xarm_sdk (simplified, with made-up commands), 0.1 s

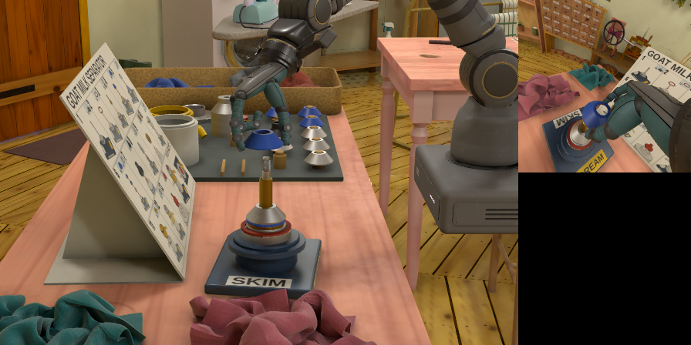R 474 370 1012, -16 37 -92, 93 38 -1, 36, tips 13 5 105, 13 72 105, 5 37 61. Base. Camera 466 1541 1343, 1 -95 -31, -100 -1 0
arm.set_servo_cartesian([473.6, 370.3, 1011.9, -179.2, -23.7, 111.9])
arm.set_gripper_position(383)
arm.move_thumb(12.6, 5.1, 104.5)
arm.move_index(12.6, 71.5, 105.2)
arm.move_middle(5.1, 36.6, 61.3)
base.move(0.0, 0.0, 0.0)

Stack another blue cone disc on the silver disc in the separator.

arm.set_servo_cartesian([469.4, 385.4, 1009.6, -179.3, -23.9, 113.1])
arm.set_gripper_position(371)
arm.move_thumb(12.7, 6.1, 104.6)
arm.move_index(12.6, 70.2, 105.3)
arm.move_middle(5.1, 36.6, 61.1)
base.move(-0.1, 0.0, 0.0)
